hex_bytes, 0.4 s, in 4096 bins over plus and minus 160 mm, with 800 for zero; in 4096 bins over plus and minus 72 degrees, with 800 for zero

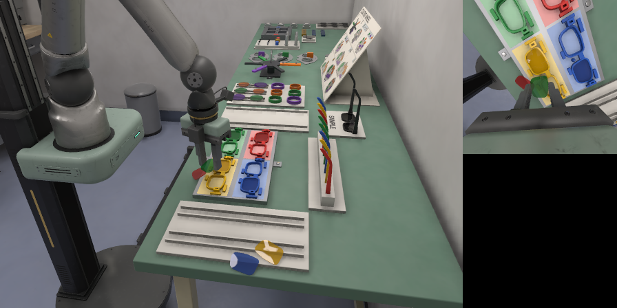R -65 467 742, 5 100 1, 83 -4 -56, 34. Camera 522, -1 51 86, 100 3 0

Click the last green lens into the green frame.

C4D6C480E7C07AA66DB62
